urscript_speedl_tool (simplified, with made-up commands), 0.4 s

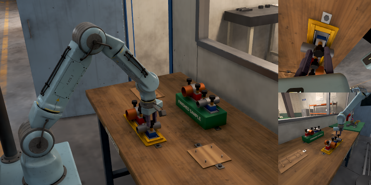R 7 686 1193, 0 100 0, -64 0 -77, 33. Base. Camera 774, -2 41 91, 100 6 0

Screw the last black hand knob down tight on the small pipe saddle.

speedl(in_tool([-0.020, -0.011, 0.000, 0.00, 0.00, 1.88]), a=5)
rq_move(193)
set_base([0.000, 0.000, 0.000])
